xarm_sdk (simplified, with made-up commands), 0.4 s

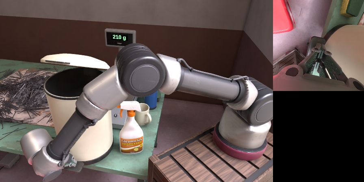R 603 480 50, 34 -34 -88, 62 -63 48, 0. Camera -8 550 728, 72 -46 -52, -53 -85 1
arm.set_servo_cartesian([602.8, 480.3, 50.3, 151.4, -0.1, 44.5])
arm.set_gripper_position(0)

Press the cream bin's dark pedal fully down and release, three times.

arm.set_servo_cartesian([602.6, 479.1, 22.5, 151.6, -0.1, 44.6])
